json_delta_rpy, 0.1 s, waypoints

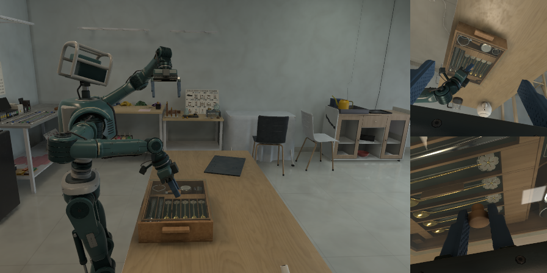R 351 -512 1073, 41 -12 -90, 26 96 -1, 25. L 391 -149 1408, -4 -41 -91, 99 -11 0, 110. Base. Camera 93 -1541 1577, 33 91 -25, 94 -33 2

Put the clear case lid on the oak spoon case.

{"right": {"position": {"x": -0.9, "y": -2.0, "z": -2.0}, "rotation": {"roll": 0.1, "pitch": 0.2, "yaw": 0.3}, "grip": 0.14}, "left": {"position": {"x": 1.4, "y": 0.0, "z": 0.1}, "rotation": {"roll": 0.2, "pitch": -0.1, "yaw": -0.1}}, "base": {"forward": -0.1, "left": -0.1, "turn_left": 0.0}}
